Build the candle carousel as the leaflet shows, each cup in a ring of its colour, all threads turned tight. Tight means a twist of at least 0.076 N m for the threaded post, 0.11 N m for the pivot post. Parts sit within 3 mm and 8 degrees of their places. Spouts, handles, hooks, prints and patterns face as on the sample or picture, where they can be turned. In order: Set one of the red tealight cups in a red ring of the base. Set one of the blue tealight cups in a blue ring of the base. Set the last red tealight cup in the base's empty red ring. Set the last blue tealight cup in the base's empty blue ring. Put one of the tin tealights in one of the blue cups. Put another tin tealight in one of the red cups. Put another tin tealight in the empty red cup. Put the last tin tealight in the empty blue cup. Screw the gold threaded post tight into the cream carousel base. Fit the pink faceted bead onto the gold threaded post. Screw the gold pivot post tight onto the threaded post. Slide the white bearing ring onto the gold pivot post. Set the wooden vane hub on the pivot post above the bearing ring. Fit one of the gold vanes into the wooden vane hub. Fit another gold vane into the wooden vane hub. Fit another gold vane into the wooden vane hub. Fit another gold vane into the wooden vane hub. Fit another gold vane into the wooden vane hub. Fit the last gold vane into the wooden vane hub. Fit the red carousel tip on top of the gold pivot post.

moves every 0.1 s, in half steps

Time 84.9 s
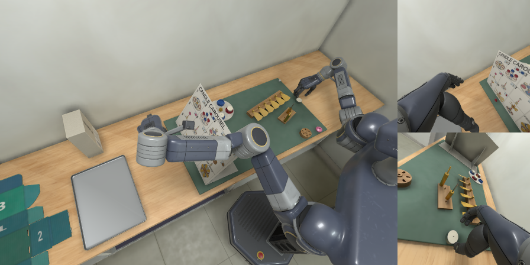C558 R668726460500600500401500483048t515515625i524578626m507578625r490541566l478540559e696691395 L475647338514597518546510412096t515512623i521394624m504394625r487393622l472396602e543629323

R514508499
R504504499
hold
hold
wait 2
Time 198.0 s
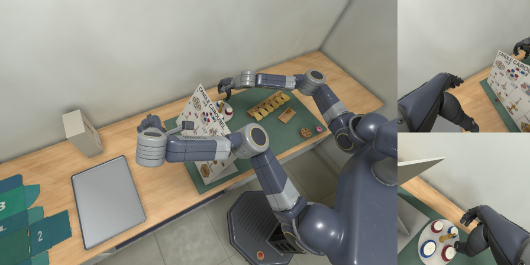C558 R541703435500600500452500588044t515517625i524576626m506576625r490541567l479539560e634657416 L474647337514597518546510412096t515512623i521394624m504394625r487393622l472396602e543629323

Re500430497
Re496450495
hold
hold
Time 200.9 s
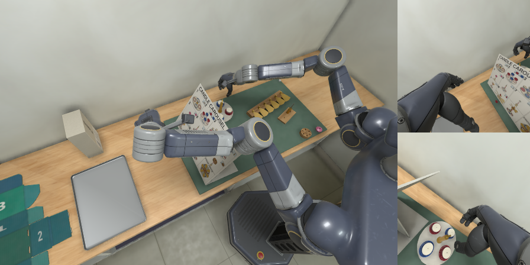C558 R541695435500600500452500588044t515517625i524576626m506576625r490541567l479539560e632625412 L474640337514597518546510412096t515512623i521394624m504394625r487393622l472396602e544622323

Re502540513
hold
hold
hold
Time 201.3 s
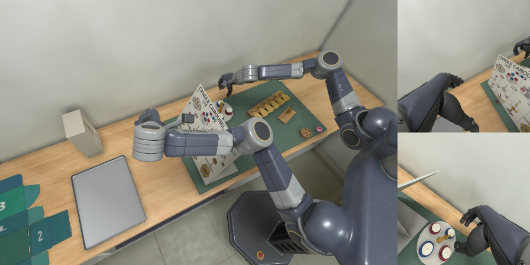C558 R542695435500600500452500588044t515517625i524576626m506576625r490541567l479539560e633630413 L474640337514597518546510412096t515512623i521394624m504394625r487393622l472396602e544622323

B500500498
B500498487
B501496470
B501494454
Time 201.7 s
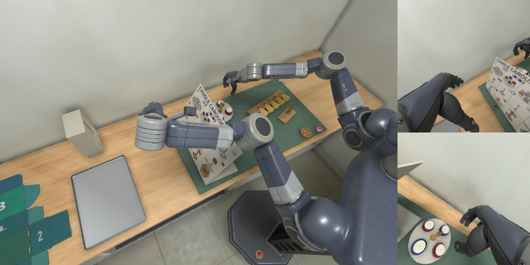C558 R551695441500600500458500591044t515517625i524576626m506576625r490541567l479539560e639630414 L477640347515597518541510409096t515512623i521394624m504394625r487393622l472396602e545622327

B501493448
B501493452
B501494465
B500497483
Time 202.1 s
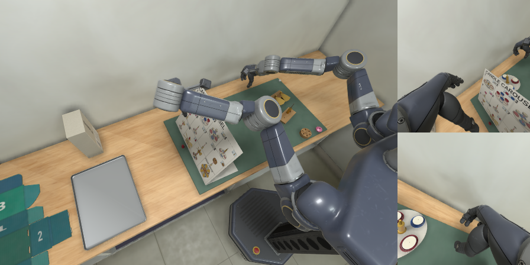C558 R574695454500600500470500595044t515517625i524576626m506576625r490541567l479539560e658630415 L489640371517597515528510405096t515512623i521394624m504394625r487393622l472396602e553622342

hold
hold
hold
hold
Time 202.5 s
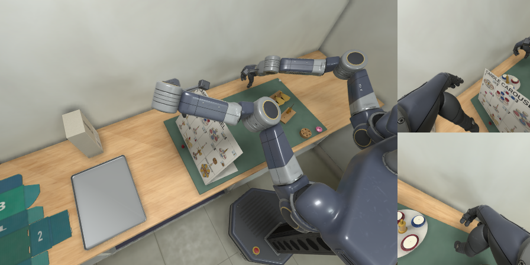C558 R572695452500600500470500595044t515517625i524576626m506576625r490541567l479539560e658630414 L488640369517597516529510405096t515512623i521394624m504394625r487393622l472396602e554622342

hold
hold
hold
hold
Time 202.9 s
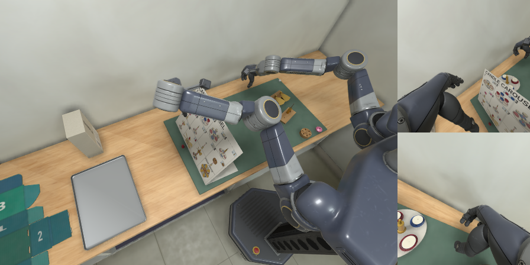C558 R573695453500600500470500595044t515517625i524576626m506576625r490541567l479539560e659630415 L488640370517597515528510405096t515512623i521394624m504394625r487393622l472396602e554622342

R512496493500502500500t500497500i500503500m500503500
R528496487500504500500t500496500i500504500m500504500
R552498479500510500500t500496500i500504500
R573502470500516500500m500502500
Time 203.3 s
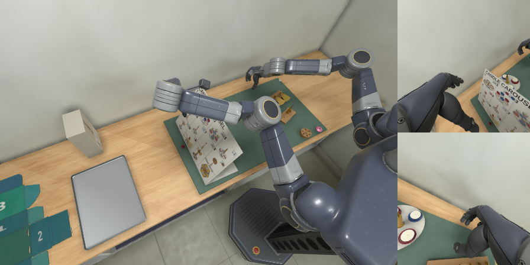C558 R581695450500600500475500597051t515514625i524580626m506580625r490541567l479539560e664628415 L488640370517597515528510405096t515512623i521394624m504394625r487393622l472396602e554622342

R588508464500520500500e566506501
R596512458500522500500e577530502
R599516458500526500500e570538500
R600520460500530500500e565528494
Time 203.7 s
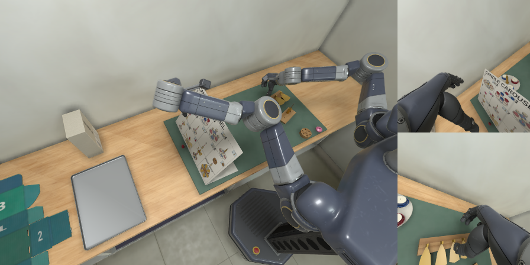C558 R602698441499600501493499600052t515513625i524580626m506581625r490541567l479539560e680632414 L488640370517597515528510405096t515512623i521394624m504394625r487393622l472396602e554622342

R599522458499532498500e557516490
R598522457499532498500e555508486
R599522458499534498500e552502483
R599524458499536498500e548504481
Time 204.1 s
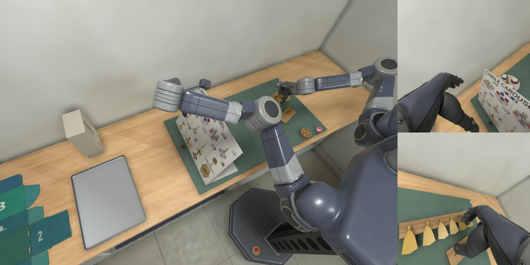C558 R624703432500600501519500598052t515513625i524580626m506581625r490541567l479539560e694634411 L488640370517597515528510405096t515512623i521394624m504394625r487393622l472396602e554621342

R599526458499536498500e552508479
R597526460499536498500e555512476
R597528460499536498500e552510473
R596528458500534500500e555510466
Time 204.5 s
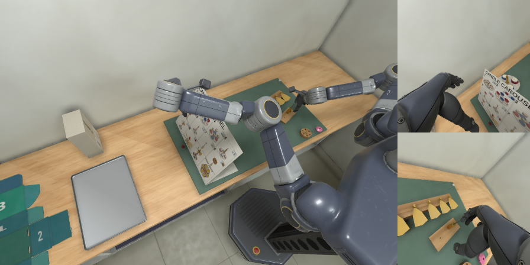C558 R645709423500600500545500589052t515513625i524580626m506581625r490541567l479539560e706636405 L488640370517597515528510405096t515512623i521394624m504394625r487393622l472396602e554622342

R596528458500532500500e560510460
R597530460499532498500e559510456
R596532461499530498500e557510450
R593534460499528498500e554510445
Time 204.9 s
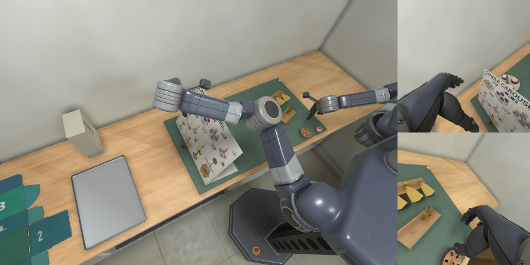C558 R664716416499600500562500578052t515513625i524580626m506581625r490541567l479539560e720638394 L488640370517597515528510405096t515512623i521394624m504394625r487393622l472396602e553622342

R588536461500526500500e550508440
R582538463500522500500e546508438
R569538468500516500500e533508448
R550536477502512499500
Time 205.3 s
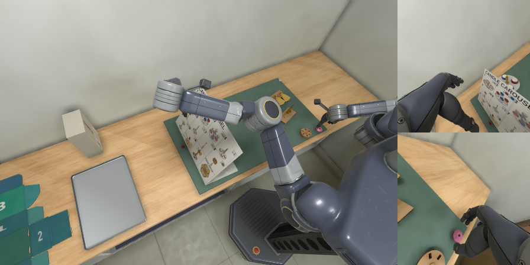C558 R683725408499600500575500566052t515513625i524580626m506581625r490541567l479539560e731639380 L489640370517597515528510405096t515512623i521394624m504394625r487393622l472396602e553622342

R530528487
R514520495499504498500
R505510496
hold
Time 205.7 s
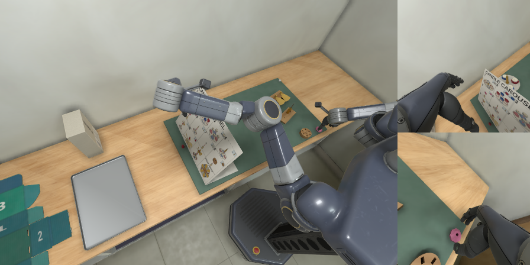C558 R686729407500600500577500564052t515513625i524580626m506581625r490541567l479539560e733642378 L488640370517597515528510405096t515512623i521394624m504394625r487393622l472396602e553622342

hold
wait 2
R499498498
hold
hold
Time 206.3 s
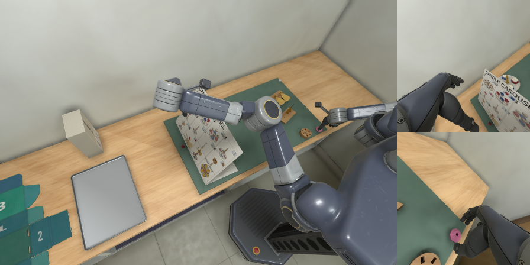C558 R686729407500600500577500564052t515513625i524580626m506581625r490541567l479539560e732642378 L488640370517597515528510405096t515512623i521394624m504394625r487393622l472396602e553622342

hold
hold
hold
R499500498
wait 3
R500512497
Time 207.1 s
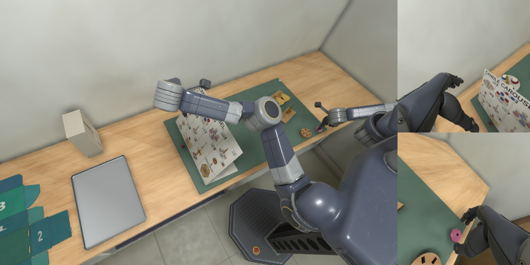C558 R686729407500600500577500564052t515513625i524580626m506581625r490541567l479539560e732642378 L488640370517597515528510405096t515512623i521394624m504394625r487393622l472396602e553622342

R499528498
R499532498
R500528497
R500520497501500502500
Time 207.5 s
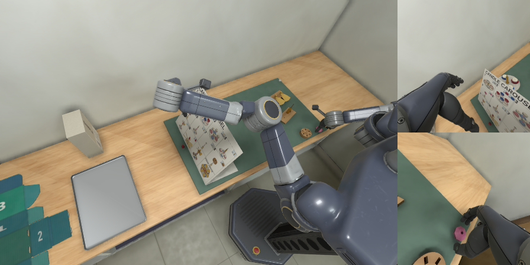C558 R686736407500600500577500564052t515513625i524580626m506581625r490541567l479539560e732647380 L488640370517597515528510405096t515512623i521394624m504394625r487393622l472396602e553622342

R500512497
Re496500508
hold
hold
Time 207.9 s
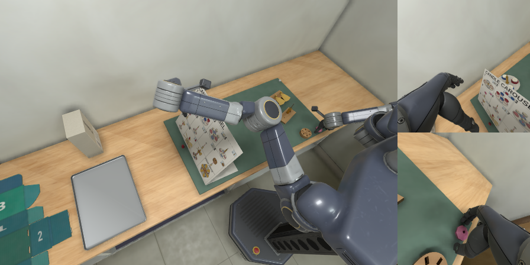C558 R686737407500600500577500564052t515513625i524580626m506581625r490541567l479539560e732648380 L489640370517597515528510405096t515512623i521394624m504394625r487393622l472396602e553622342

hold
R500500497t500505500i500496500m500496500
R500502497t500513500i500488500m500488500
Ri500488500m500488500
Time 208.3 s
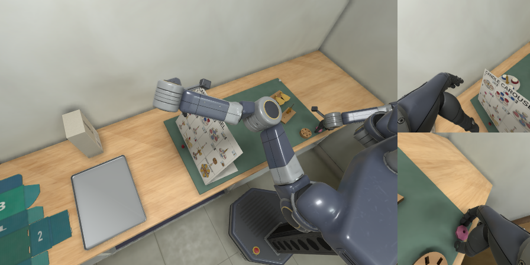C558 R686738407499600500577500564037t515521625i524573626m506573625r490541567l479539560e732648380 L488640370517597515528510405096t515512623i521394624m504394625r487393622l472396602e553622342

Rt500501500i500498500m500499500
Rt501505499i499498499m500498499r500500499l500501499
Rt501512497i499495498m500495498r500500497l501500497
Rt502519495i499490498m500490497l501500497
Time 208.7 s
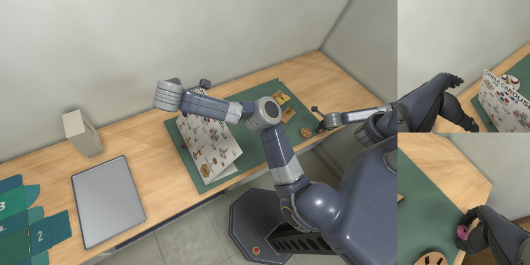C558 R686738407499600500577500564031t515524624i523570625m506571625r490541565l479539558e732648380 L488640370517597515528510405096t515512623i521394624m504394625r487393622l472396602e553622342

Rt501516496r500500497l501500497
R499490498r500500497l501500497
R494478499500498500500r500500497
R481466502500494500500r500500497l500500498
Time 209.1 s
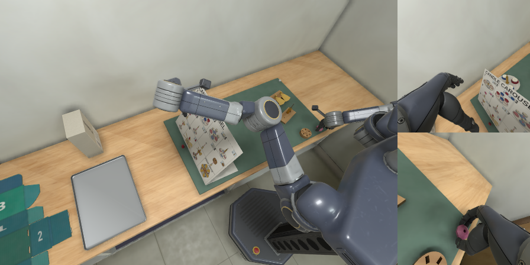C558 R685735407499600500576500565030t515525624i524569625m507571625r490540561l480539555e732647380 L489640370517597515528510405096t515512623i521394624m504394625r487393622l472396602e553622342

R464458505500488500500r500500497l500500498
R440458510502482499500e470492547
R420462513502476499500t501516496r500501497l500501498e452502566
R408466514500472500500e444506569
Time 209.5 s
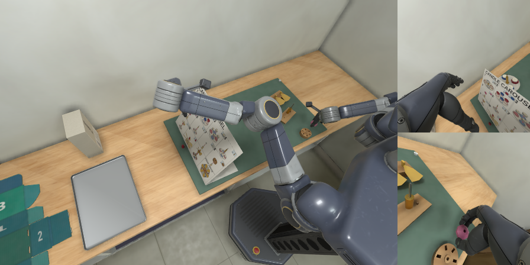C558 R670726410500600501565500576030t515525624i524569625m507571625r490541558l479540552e725645389 L488640370517597515528510405096t515512623i521394624m504394625r487393622l472396602e553622342

R405470516500468500500e438502567
R405472516500464500500r499501499l500501499
R406472515500464500500
R411474514500464500500
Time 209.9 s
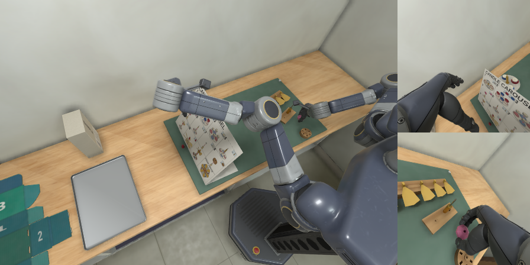C558 R649720414500600500543500590030t515525624i524569625m507571625r490542557l478541551e711646402 L488640370517597515528510405096t515512623i521394624m504394625r487393622l472396602e553622342

R415478514501462502500r500501499l500501499e444486535
R417480512501462502500
R420482513501464502500
R421482514500464500500
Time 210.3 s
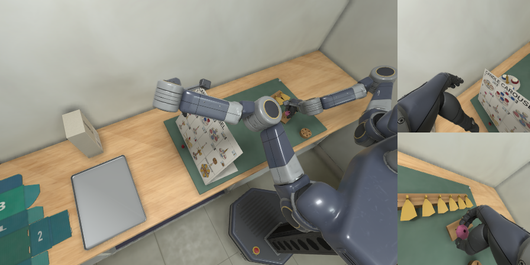C558 R631716417500600500516500599030t515525624i524569625m507571625r490542556l478542550e700643409 L488640370517597515528510405096t515512623i521394624m504394625r487393622l472396602e554622342

R422482513500464500500e456486518
R424482512501464502500e461484514
R424482512501462502500e464488512
R424484512501462502500e466492511
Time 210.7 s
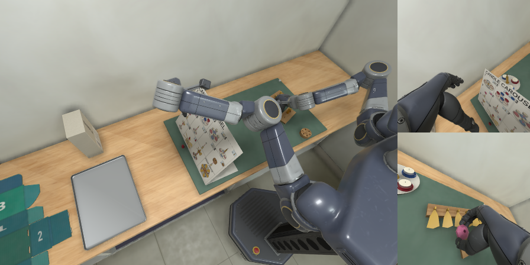C558 R613712421500600500487500599030t515525624i524569625m507571625r490542556l478542550e691640413 L488640370517597515529510405096t515512623i521394624m504394625r487393622l472396602e554621342

R424484512501464502500
R422484513500464500500
R422484513500462500500
R422484513500462503500e462496506
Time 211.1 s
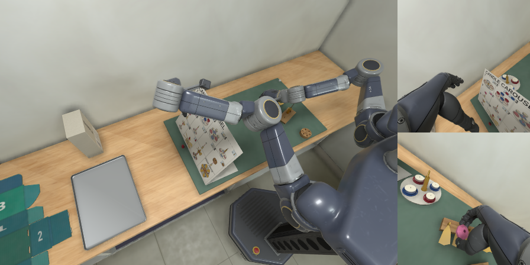C558 R596709424500600500460500591030t515525624i524569625m507571625r490542556l478542550e683639415 L488640370517597515528510405096t515512623i521394624m504394625r487393622l472396602e554622342

R420484513500464503500e458498507
R415484514501464502500e450502507
R414486515500464500500e448506507
R412486516500464500500e444508505
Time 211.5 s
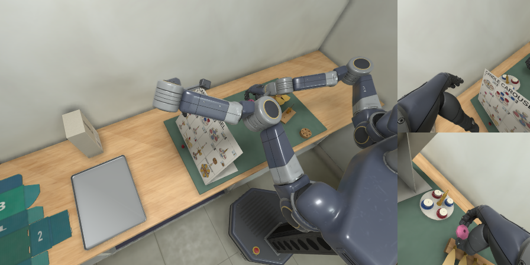C558 R576706428500600500436501577030t515525624i524569625m507571625r490542556l478542550e672639416 L488640370517597515528510405096t515512623i521394624m504394625r487393622l472396602e554622342

R406486515501464502500e437510502
R404486515501464502500e427516500
R402486516501466502500e426518495
R408490517501472502500
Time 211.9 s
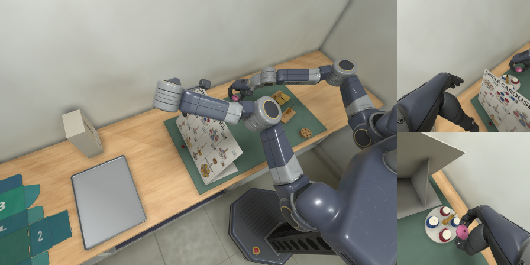C558 R555704432500600500418500557030t515525624i524569625m507571625r490542556l478542550e657642416 L488640370517597515528510405096t515512623i521394624m504394625r487393622l472396602e554622342

R416494515501476502500
R436502511501482502500
R456510505500488500500
R477512502
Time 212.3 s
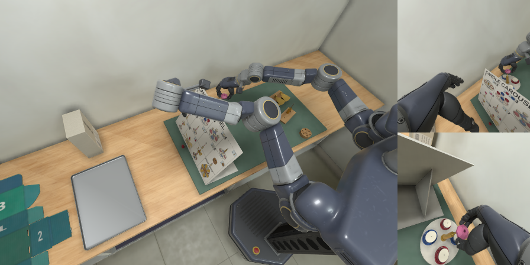C558 R541705434500600500412500547030t515525624i524569625m507571625r490543556l478542550e644647414 L488640370517597515528510405096t515512623i521394624m504394625r487393622l472396602e554622342

R491510502501498502500
hold
hold
hold
hold
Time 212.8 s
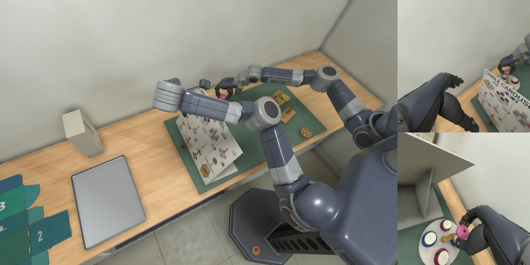C558 R541706434500600500411500547030t515525624i524569625m507571625r490543556l478542550e643648413 L488640370517597516528510405096t515512623i521394624m504394625r487393622l472396602e554622342

hold
hold
hold
R503498498
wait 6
R502506496500504500500
R504512495500506500500
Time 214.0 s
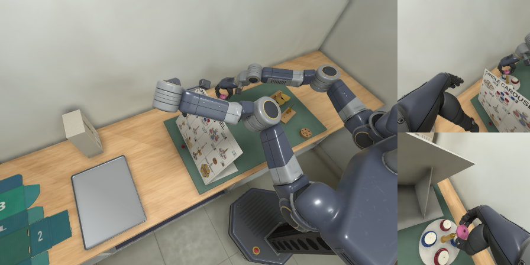C558 R541706434500600500412500548030t515525624i524569625m507571625r490543556l478542550e643648413 L488640370517597515528510405096t515512623i521394624m504394625r487393622l472396602e554622342

R502514496500504500500
R502514499
R502520499500502500500e490506497
R503528498
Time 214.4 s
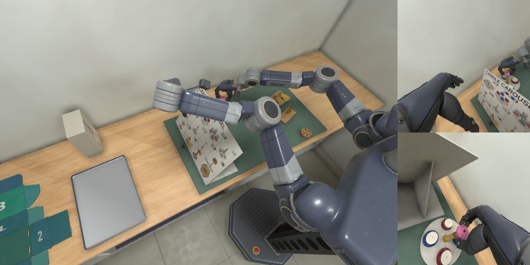C558 R541710434500600500413500550030t515525624i524569625m507571625r490542556l478542550e642649413 L488640370517597515528510405096t515512623i521394624m504394625r487393622l472396602e554621342

R503532498
R502530499
R502520499
R503512498
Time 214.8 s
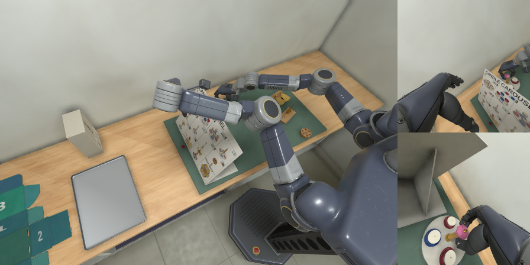C558 R541717434500600500413500550030t515525624i524569625m507571625r490543556l478542550e642653413 L488640370517597515528510405096t515512623i521394624m504394625r487393622l472396602e554621342

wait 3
Rt500512498i499494499m499494499
R502500499t500504500i500498500m500498500
Rt500499500i500501500m500501500
R503498500t500498500i500502500m501502500
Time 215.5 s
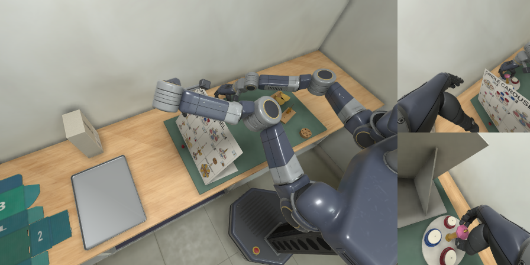C558 R541717434500600500413500550033t515523625i524570625m506572625r490543556l478542550e642653413 L488640370517597516528510405096t515512623i521394624m504394625r487393622l472396602e554621342

R504488499t500497500i500504500m500503500
R504476499t500496500i500505500m500504500
R506464498t500494500i500506500m500505500r500500503l500499503
R510456497m500503500r500499504e505474504
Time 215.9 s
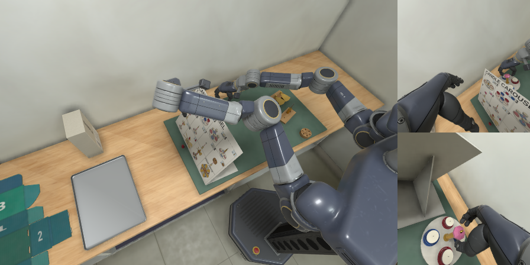C558 R542711434500600500413500550043t515518624i524576625m507577625r490542558l478541552e643651413 L488640370517597515528510405096t515512623i521394624m504394625r487393622l472396602e554621342

R525456496500498500500r500498507l501498506
R546462498500496500500r500499504l500499503
R569468498500494500500r500500504
R587472500500492500500r500500502l500500502e581484514
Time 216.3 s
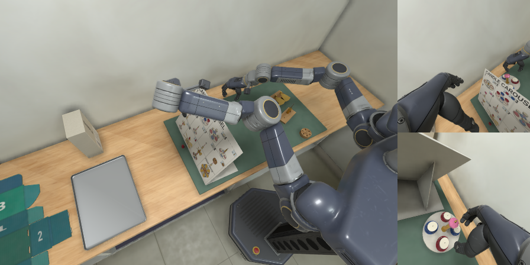C558 R553704434500600500412499547046t515516624i524577625m507577625r490541563l478540556e653646416 L488640370517597516528510405096t515512623i521394624m504394625r487393622l472396602e554621342

R596474501500490500500r500500502e594484509
R600478500500490500500r500500502e600492503
R602482499499490498500l501500502e595498496
R602486499499488498500r500499501e594502489
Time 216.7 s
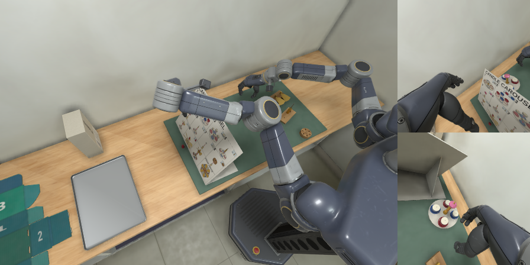C558 R575699434500600501408499540046t515516624i524577625m507577625r490541566l479540559e675643417 L488640370517597515528510405096t515512623i521394624m504394625r487393622l472396602e554622342

R603488500499486498500e598504481
R603488500499486498500
R602492499500486500500
R602496499500486500500
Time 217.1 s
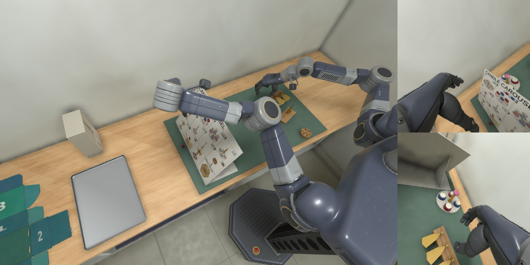C558 R598697434499600501405499530046t515516624i524577625m507577625r490540566l479540559e697645411 L488640370517597515528510405096t515512623i521394624m504394625r487393622l472396602e553622342

R602500499499486498500e582522459
R602504499499488498500e577520452
R602508499499488498500e572522449
R599514498499488498500e560528447
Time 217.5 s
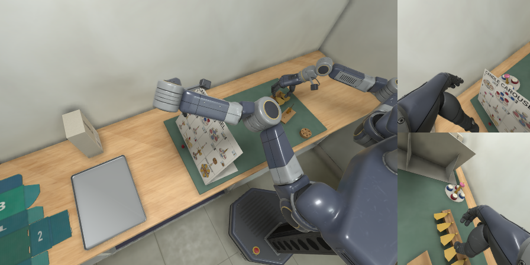C558 R621699435500600500402500521046t515516624i524577625m507577625r490540566l479540559e715650400 L488640370517597515528510405096t515512623i521394624m504394625r487393622l472396602e553622342

R596522498499488498500e553532448
R592534499500488500500e544532449
R582548499500490500500e534542452
R567554500500492497500e523542460
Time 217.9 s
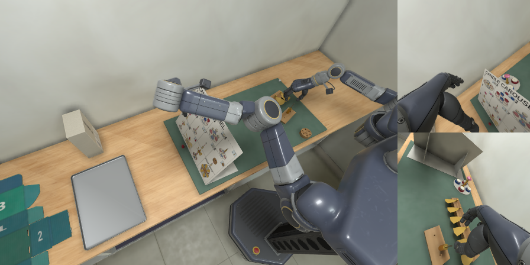C558 R640707435499600500401499513046t515516624i524577625m507577625r490540566l479540559e726658387 L489640370517597515528510405096t515512623i521394624m504394625r487393622l472396602e553622342

R546558498500494497500e511536474
R526554498500494500500e504530485
R512538499e498516497
R504522499e499510498
